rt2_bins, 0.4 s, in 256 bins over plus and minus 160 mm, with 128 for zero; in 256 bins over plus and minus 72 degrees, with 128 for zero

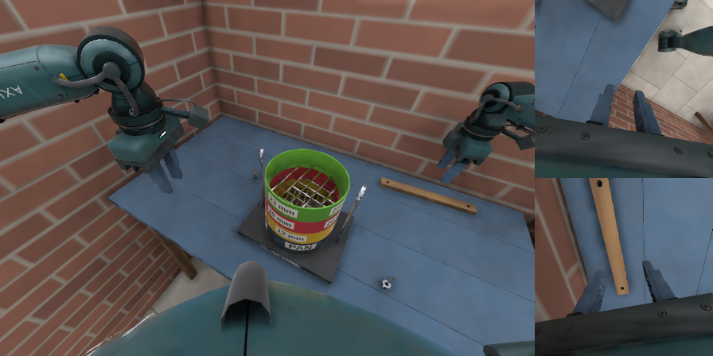R 492 -525 128, -1 0 -100, -89 45 1, 52. L 399 159 241, 0 1 -100, -96 27 0, 28. Base. Head -4 46. Camera 109 -6 532, 69 -5 -72, -7 -100 0

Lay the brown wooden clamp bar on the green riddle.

0 135 115 103 128 128 123 134 128 128 128 128 128 128 190 128 128 128 128 128
